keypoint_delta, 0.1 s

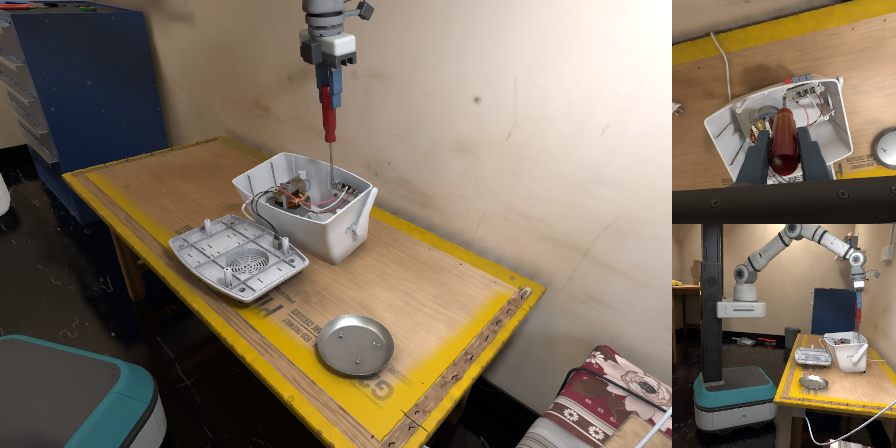R -3 200 796, 9 99 12, 63 3 -78, 25. Base. Camera 528, 2 52 85, 100 -4 0

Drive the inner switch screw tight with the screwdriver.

R499499500510502477487499525 B500500500
